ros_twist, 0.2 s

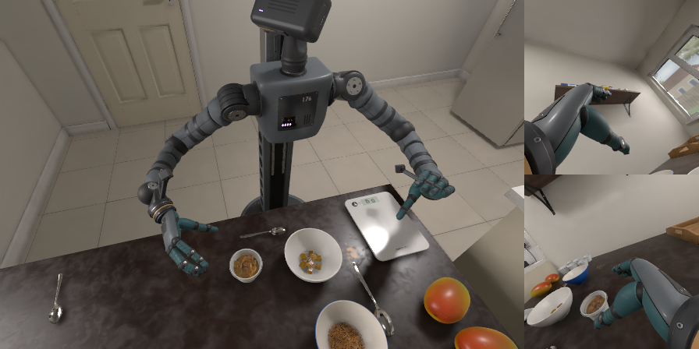R 418 -330 864, 39 81 -44, 92 -32 23, 96, tips 15 -13 123, 21 103 125, 4 107 126, -12 107 122, -28 104 102. L 489 140 979, 47 -88 -5, -3 5 -100, 96, tips 15 12 123, 21 -106 124, 4 -107 125, -13 -107 121, -28 -104 102. Camera 764 -272 1464, -67 16 -73, 25 97 -1

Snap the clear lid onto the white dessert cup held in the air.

finished: true
